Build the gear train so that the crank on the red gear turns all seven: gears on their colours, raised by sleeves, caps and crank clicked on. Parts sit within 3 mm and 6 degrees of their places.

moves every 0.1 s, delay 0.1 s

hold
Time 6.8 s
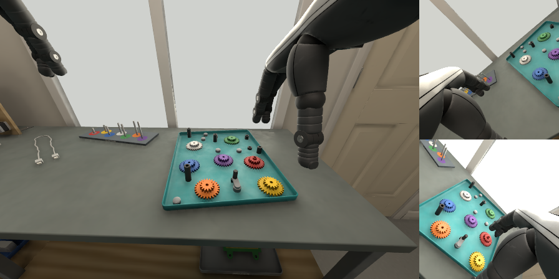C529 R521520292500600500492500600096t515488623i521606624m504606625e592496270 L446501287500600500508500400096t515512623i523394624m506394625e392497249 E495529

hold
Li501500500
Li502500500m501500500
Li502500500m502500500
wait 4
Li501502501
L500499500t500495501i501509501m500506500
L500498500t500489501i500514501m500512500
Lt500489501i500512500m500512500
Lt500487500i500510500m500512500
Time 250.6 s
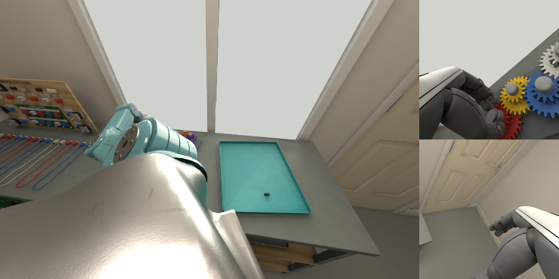C541 R605518235500600500595500532096t515488623i521606624m504606625e591510167 L414631418500600500492500400030t515475624i524430626m507431625e428576325 E571542

L498473497512497494500
L497475496512497494500
L497482496510498495500
L497493497507499496500
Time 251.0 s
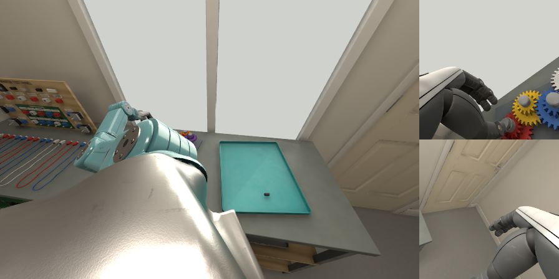C541 R605518235500600500595500532096t515488623i521606624m504606625e591510167 L414621417507599514496515401030t515475624i524430626m507431625e424578317 E571542

L498501497504500498500
L499502498502500499500
hold
hold
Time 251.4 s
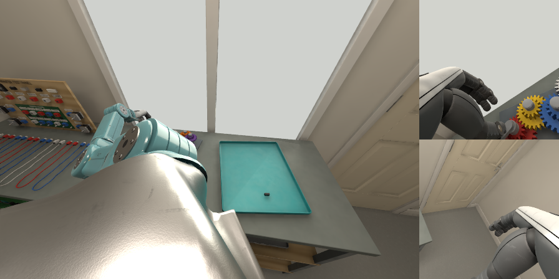C541 R605518235500600500595500532096t515488623i521606624m504606625e591510167 L413619416510597521497522402030t515475624i524430626m507431625e424580313 E571542

hold
Lt506498500i500495500m500498500
Lt531483496i502474499m500483504
Lt548463483i503450490m500460503
Lt545446467i502441478m499432487
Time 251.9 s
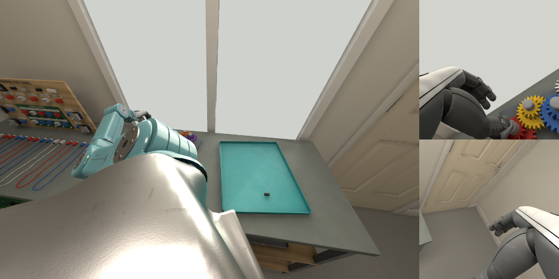C541 R605518235500600500595500532096t515488623i521606624m504606625e591510167 L413619416510597522497522402035t534468624i525415626m507421628e424580313 E571542

Lt517440456i501455476m498436475
Lt490451463i500475481m498462480
Lt487474480i500492493
Lt494492493i498503503m499496496
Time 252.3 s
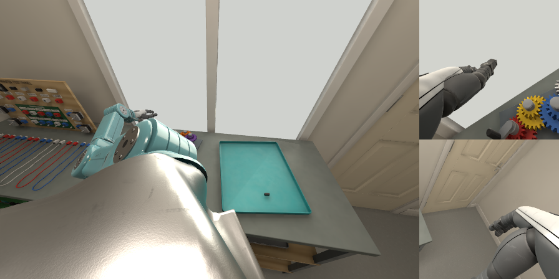C541 R605518235500600500595500532096t515488623i521606624m504606625e591510167 L413619416510597522497522402030t563402578i527360601m505353608e424580313 E571542

Lt499508506i492527520m499522513
Lt494522512i491559527m499574513
Lt482536512i493579518m501599479
Lt470544501i497563506m502575456
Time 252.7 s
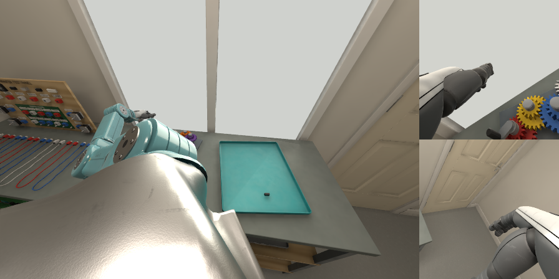C541 R605518235500600500595500532096t515488623i521606624m504606625e591510167 L413619416510597522497522402000t554411585i518399625m504401625e424580313 E571542

Lt472537496i500534498m502533459
Lt482522495m501506483
Lt490511497i500503499
Lt497503497i500503499m500501494
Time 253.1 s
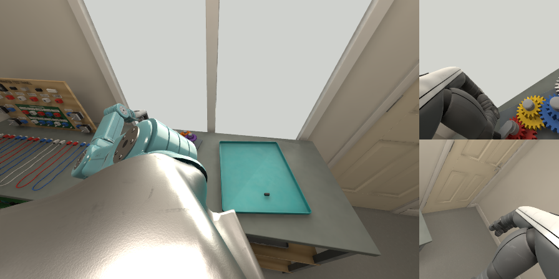C541 R605518235500600500595500532096t515488623i521606624m504606625e591510167 L413619416510597522497522402000t525453584i517446626m506456580e424580313 E571542

L500500501500499500500t498502499i500504499
L500498501500498500500t499501498
L501505501500496500500i500502500
L501517500500492500500t499500498
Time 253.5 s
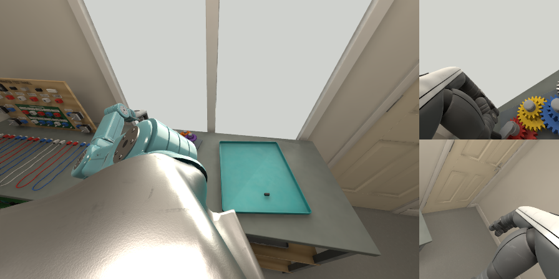C541 R605518235500600500595500532096t515488623i521606624m504606625e591510167 L413619416510597522499522402000t522455582i517451625m506457574e424580313 E571542

L501522500500491500500
L501518500500494501500
L501514500500497501500i500501500
L500511500500498500500i500500501
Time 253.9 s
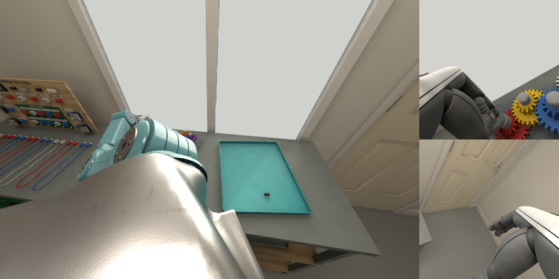C541 R605518235500600500595500532096t515488623i521606624m504606625e591510167 L414627416507597523509522403000t521455580i517452624m506457574e426584312 E571542

L499510499
L499511498
L499515497
L498520496
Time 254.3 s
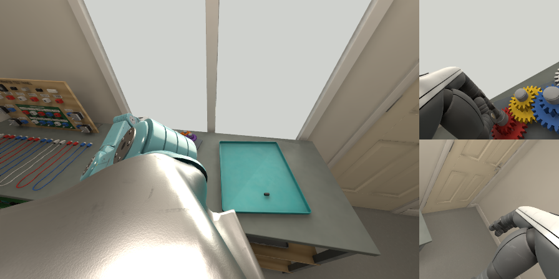C541 R605518235500600500595500532096t515488623i521606624m504606625e591510167 L413629417507597524510524403000t521455580i517453624m506457574e427586312 E571542

L498521496
L498521496
Li499498501
hold
hold
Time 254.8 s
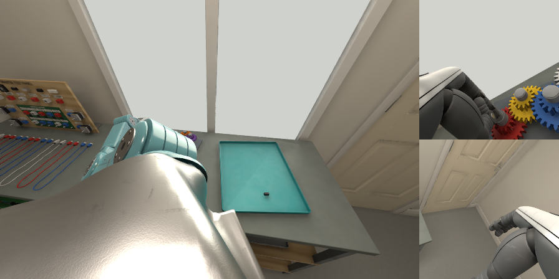C541 R605519235500600500595500532096t515488623i521606624m504606625e591511168 L413630417507596526510525404000t521455580i517453624m506457574e427586313 E571542

L499514498
L500502500i500499500
L502495501
L505490502i500501500
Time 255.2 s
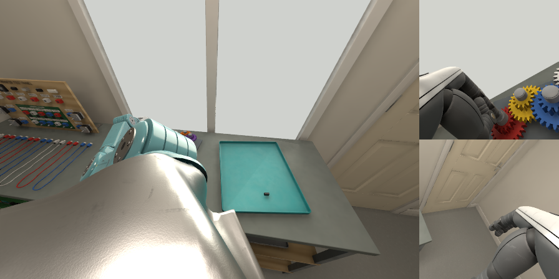C541 R605518236500600500595500532096t515488623i521606624m504606625e591510168 L413629417507597524510523403000t521455580i517451625m506457574e427586312 E571542

L515488503
L527492506
L530499507
L522503505
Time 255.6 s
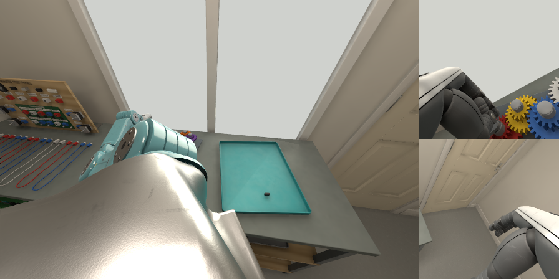C541 R605518235500600500595500532096t515488623i521606624m504606625e591510167 L420626418507597523510522403000t521455580i517451625m506457574e427586312 E571542

L512506502
L504508500
L500509500
L499510499
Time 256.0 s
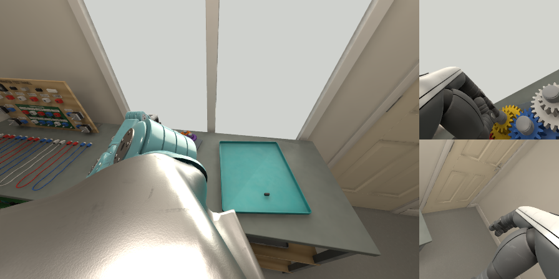C541 R605518235500600500595500532096t515488623i521606624m504606625e591510167 L426628419507597523510522403000t521455580i517452625m506457574e429588313 E571542

L499513498
L499518497
L499519497
L498519497
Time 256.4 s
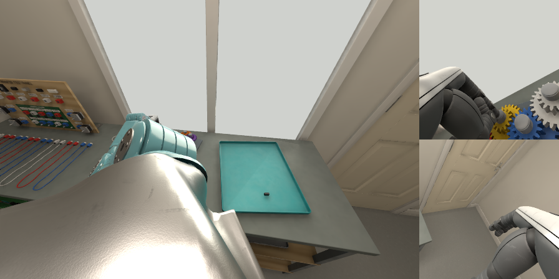C541 R605518235500600500595500532096t515488623i521606624m504606625e591510168 L426629420507597525510525404000t521455580i517452625m506457574e430589313 E571542

hold
hold
L499508499
L500498500
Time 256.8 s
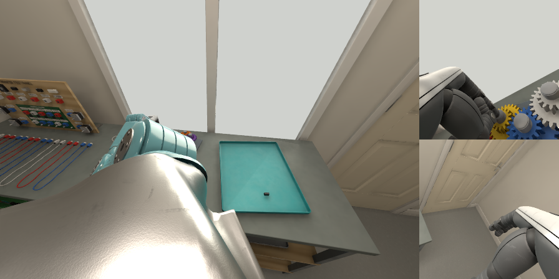C541 R605519235500600500595500532096t515488623i521606624m504606625e591510168 L426629420507596525510525404000t521455580i517452625m506457574e430589313 E571542

L501493500
L503489498i500501500
L509487489
L515488482
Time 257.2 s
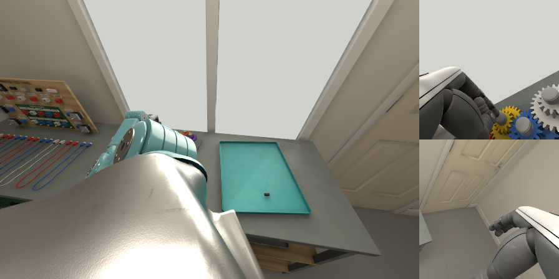C542 R605518235500600500595500532096t515488623i521606624m504606625e591510167 L427626418507597523510522403000t521455580i517452625m506457574e429587312 E571542

L517492480
L516497482
L511503488
L505507495
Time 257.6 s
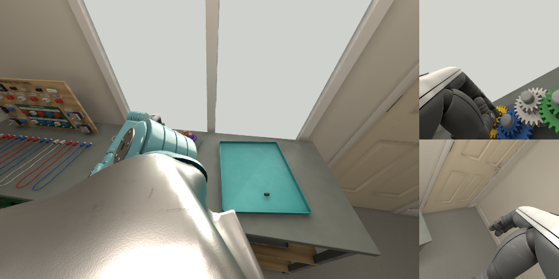C541 R605518235500600500595500532096t515488623i521606624m504606625e591510167 L434623410507597523510522403000t521455580i517453624m506457574e428590305 E571542

L502509499
L501509500
L500509500
L499510499
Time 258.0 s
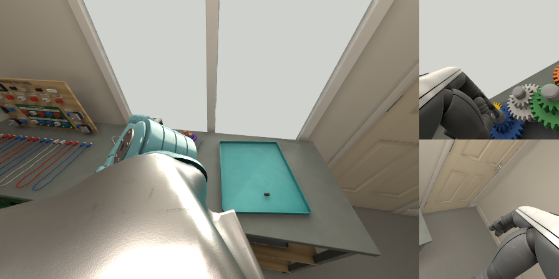C541 R605518235500600500595500532096t515488623i521606624m504606625e591510167 L434626410507597523510522403000t521455580i517453624m506457574e429592303 E571542

L499514498
L498518498
L498518498i500498501
hold
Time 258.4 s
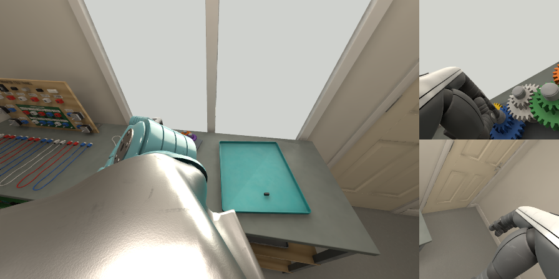C541 R605519235500600500595500532096t515488623i521606624m504606625e591510168 L434627410507596525510525404000t521456580i517453624m506457574e430593303 E571542

hold
hold
L499508499
L500499500i499497501
L502492502
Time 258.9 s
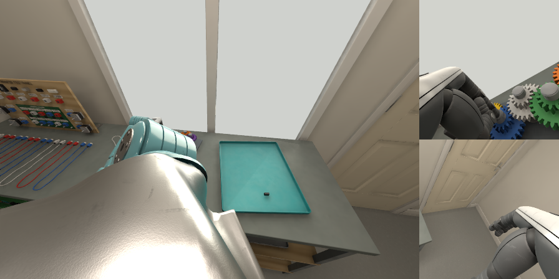C541 R605519235500600500595500532096t515488623i521606624m504606625e591510168 L434627410507597525510524403000t521455580i517452625m506457574e429592303 E571542

L507487502
L520487504i500501500
L531491506
L528498506
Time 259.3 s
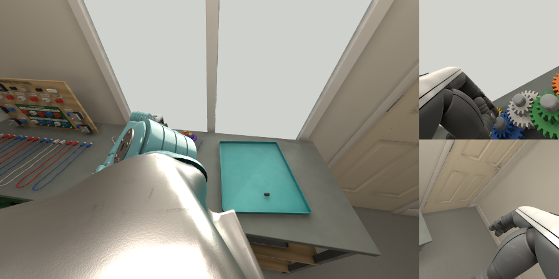C541 R605518235500600500595500532096t515488623i521606624m504606625e591510167 L438622410507597523510522403000t521455580i517451625m506457574e430592305 E571542

L518503504i500501500
L508506502
L503508500
L500510499
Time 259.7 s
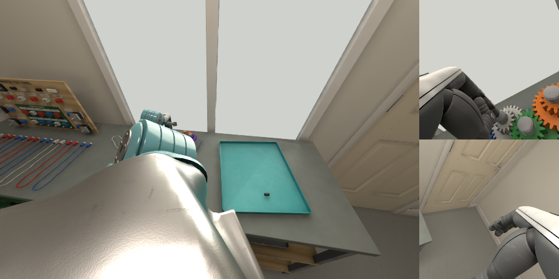C541 R605518235500600500595500532096t515488623i521606624m504606625e591510167 L447623412507597523510522403000t521455580i517452625m506457574e433594307 E571542

L499511499
L499515498
L499518498
L499518498i500498501
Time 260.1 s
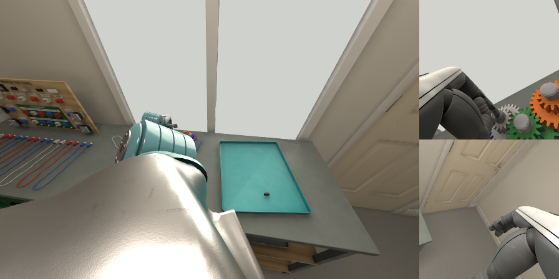C541 R605518235500600500595500532096t515488623i521606624m504606625e591510168 L447624413507597525510524403000t521456580i517454624m506457574e434595307 E571542

hold
hold
L499508500i499497501
L500499500
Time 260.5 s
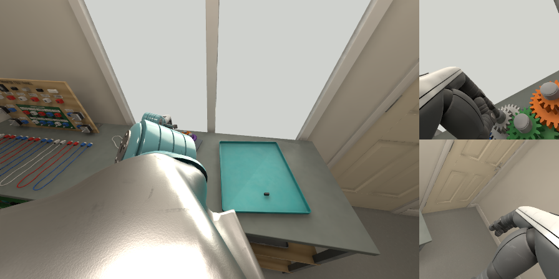C541 R605519235500600500595500532096t515488623i521606624m504606625e591510168 L447624413507596526510525404000t521456580i518453624m506457574e434595307 E571542

L501493500
L502489498
L508487490i500501500
L516488482
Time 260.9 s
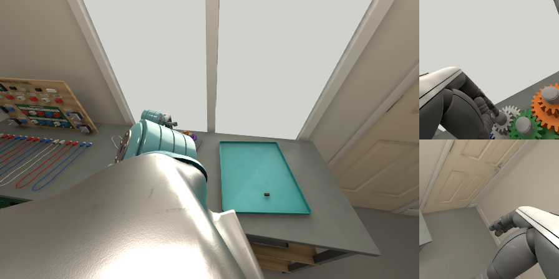C542 R605518235500600500595500532096t515488623i521606624m504606625e591510167 L447622411507597523510522403000t521455580i517450625m506457574e433594307 E571542

L519493479
L516498481
L510503488
L505506495
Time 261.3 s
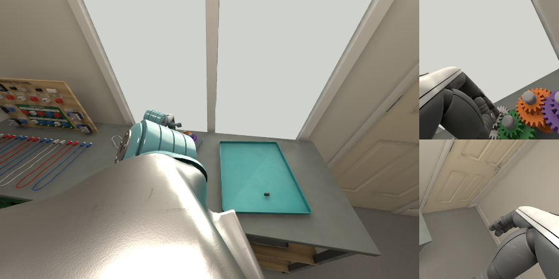C541 R605518235500600500595500532096t515488623i521606624m504606625e591510167 L454619404507597523510522403000t521455580i517452625m506457574e433596302 E571542

L501509499
L500509500
L500509500
L500510499i500501500
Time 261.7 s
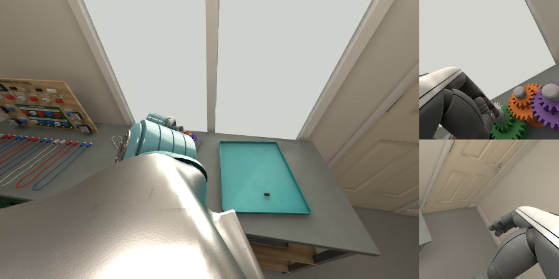C541 R605518235500600500595500532096t515488623i521606624m504606625e591510167 L455622403507597523510522403000t521455580i517452625m506457574e434598300 E571542

L500514499
L499518499
hold
L499517498i500499500
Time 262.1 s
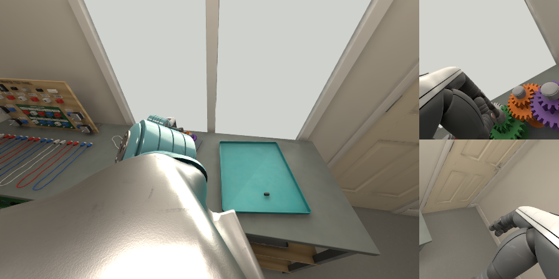C541 R605518235500600500595500532096t515488623i521606624m504606625e591510168 L455622403507597525510524404000t521455580i517453624m506457574e435599300 E571542

hold
Li500498501
L500515498i500499500
L500507499
L500497501i500498501
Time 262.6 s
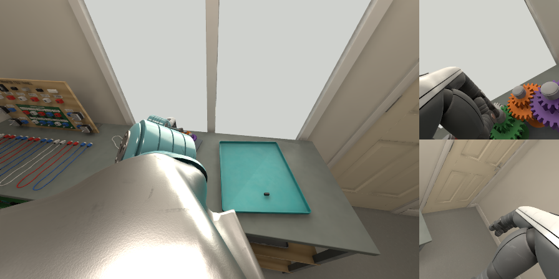C541 R605518235500600500595500532096t515488623i521606624m504606625e591511168 L455622403507597525510524404000t521456580i517452625m506457574e435599300 E571542

L503491502
L508486502i499498501
L520487503i499500500
L530491506i500501500
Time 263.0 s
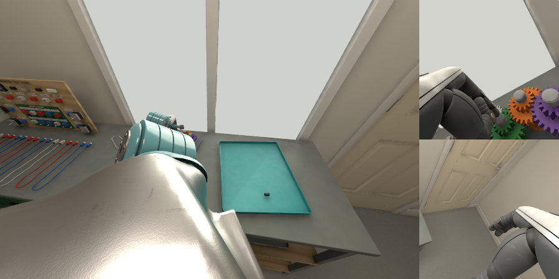C542 R605518235500600500595500532096t515488623i521606624m504606625e591510167 L457619403507597523510522403000t521456580i517451625m506457574e435597301 E571542

L527498507
L518503504
L508507501
L503508500
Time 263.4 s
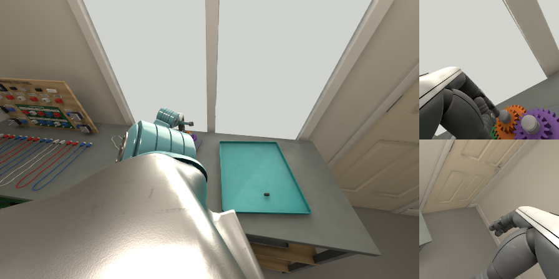C542 R605518235500600500595500532096t515488623i521606624m504606625e591510167 L467618405507597523510522403000t521455580i517452625m506457574e439600306 E571542

L500510500
L500511500
L500515499
L499518499
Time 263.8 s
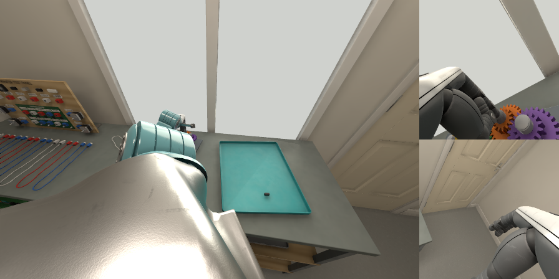C541 R605518235500600500595500532096t515488623i521606624m504606625e591510167 L468620406507597524510523403000t521455580i517453624m506457574e440600306 E571542

L499518498
Li500499500
hold
hold
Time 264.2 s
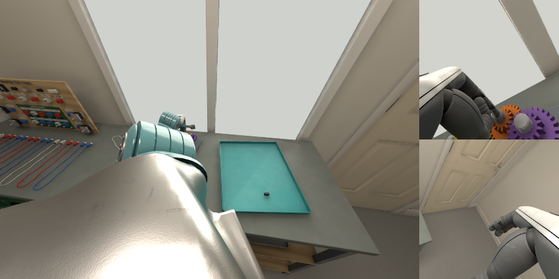C541 R605519235500600500595500532096t515488623i521606624m504606625e591511168 L468620406507596526510525404000t521455580i517452624m506457574e440601306 E571542

L500508500i499498501
L500499500i499497501
L500493500
L502489498i500501500
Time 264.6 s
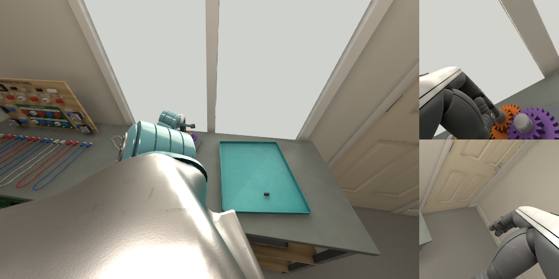C541 R605518236500600500595500532096t515488623i521606624m504606625e591510167 L468620406507597523510522403000t521455580i517452625m506457574e440600306 E571542

L509487489
L516488482
L518492480i500501500
L516497482
